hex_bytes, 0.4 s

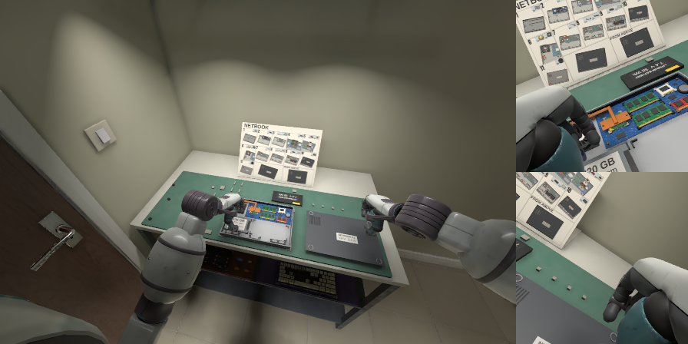R 389 582 393, 0 100 6, 22 -6 97, 17, tips 24 32 133, 25 84 136, 9 54 93. L -80 658 462, 22 97 -5, -23 1 -97, 40, tips 22 -16 146, 22 -99 147, 8 -54 93. Base. Head 13 41. Camera 722, 0 65 76, 100 0 0

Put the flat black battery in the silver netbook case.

B179B78F182B89080AB557D77878627E28798578008008005DF78F5A485678C722AAB800800800800800800800800800800800800800800
